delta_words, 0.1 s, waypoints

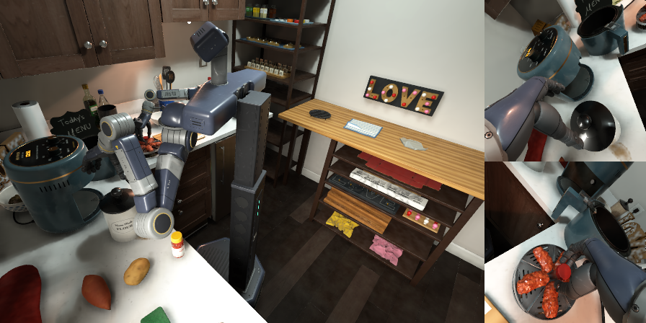R -516 719 1258, 1 100 0, -44 0 -90, 34, tips 16 23 124, 24 71 125, 6 71 126, -10 40 66, -21 39 59. L -431 536 690, 0 100 0, 93 0 -37, 96, tips 15 12 123, 21 -106 124, 4 -106 125, -13 -107 122, -28 -104 102. Base. Camera 818, 3 56 83, 100 -5 0

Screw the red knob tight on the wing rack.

R near 1 ccw 36 close 1t500500500i500499500m500500500r500501499l499500499 L right 0 B500500500
